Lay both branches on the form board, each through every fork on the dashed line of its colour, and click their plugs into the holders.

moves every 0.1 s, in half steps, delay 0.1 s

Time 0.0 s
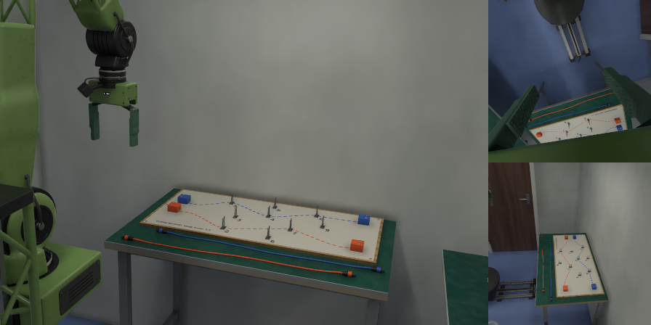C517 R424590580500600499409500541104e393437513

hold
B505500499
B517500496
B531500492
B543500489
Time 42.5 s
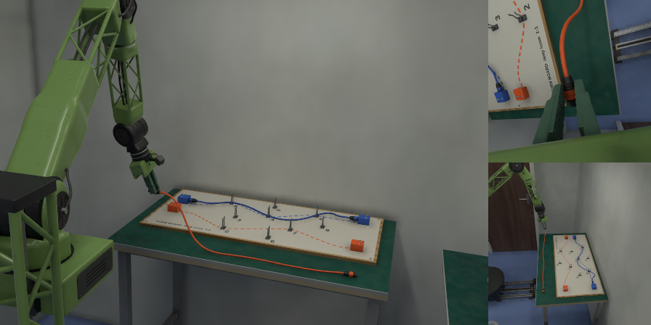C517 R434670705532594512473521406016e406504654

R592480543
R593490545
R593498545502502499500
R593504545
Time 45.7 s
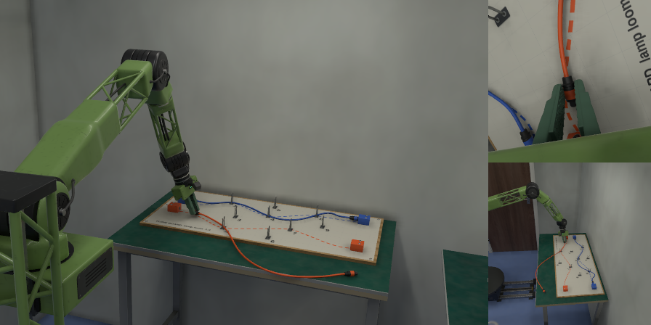C517 R462709753535594505456522413016e426558679

R465504542500476500500
R475504530502482501500
R487502517502490501500
hold
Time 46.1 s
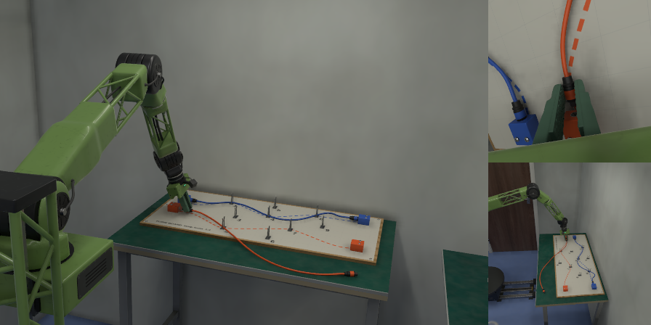C517 R455710761533594511471522407016e421562681

hold
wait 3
R499500502
hold
hold
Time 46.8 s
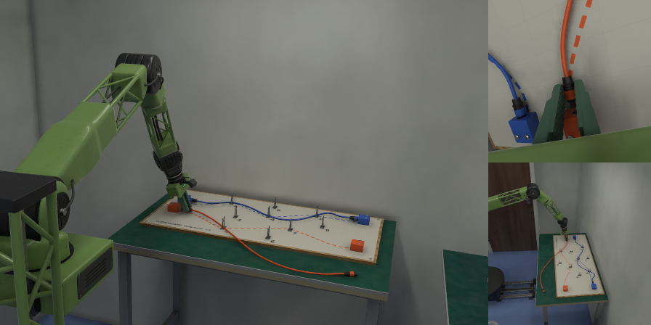C517 R455710762533594512471522407016e421562682

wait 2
R495498503
R489498503
R487500502
R489500503
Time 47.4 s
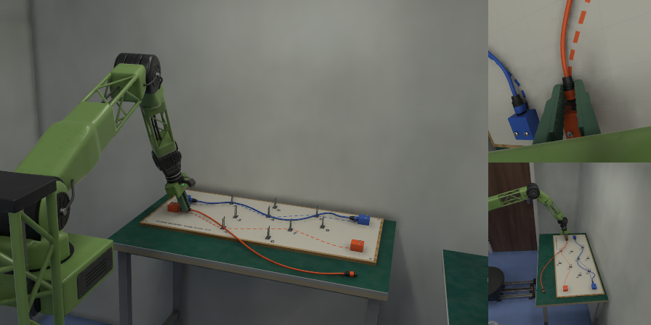C517 R453710762533594512471522407016e420562682

R491500504
R488500505
R486500506
R484500506
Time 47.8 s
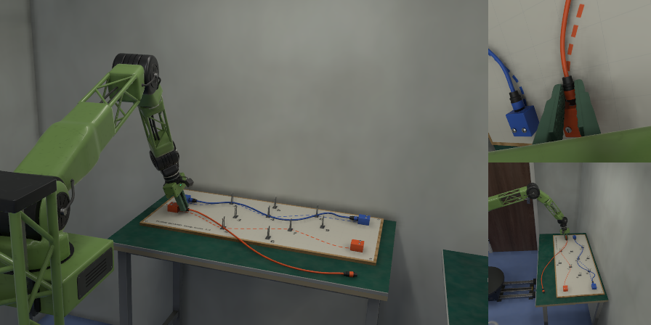C517 R452710763534594511471522407016e419562682

R484500506
R483500508
R486500506
hold
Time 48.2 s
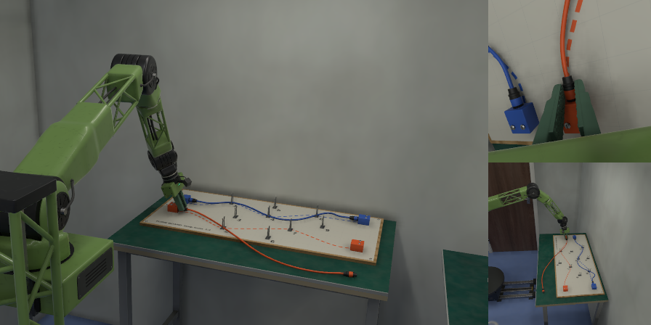C517 R450710763534593511471521407016e417563682

hold
R493500504
R498500501
R499500502
R502500501
hold
